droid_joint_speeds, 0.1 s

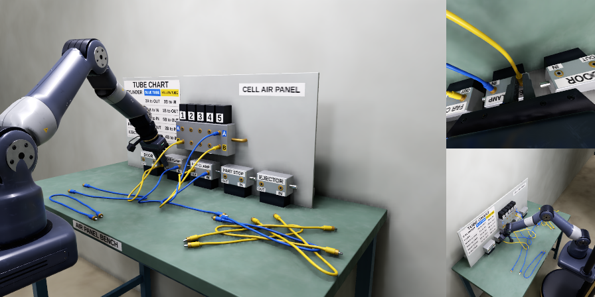R joints -24 60 60 -17 36 34, 692 244 75, 47 2 -88, -4 100 0, 12. Torso joints 548. Base. Camera -146 -756 390, 76 62 -20, 63 -77 -1

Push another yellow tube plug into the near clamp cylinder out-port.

[0.00, 0.04, -0.08, 0.01, 0.09, -0.05, 0.75, 0.000, 0.000, 0.000, 0.00]
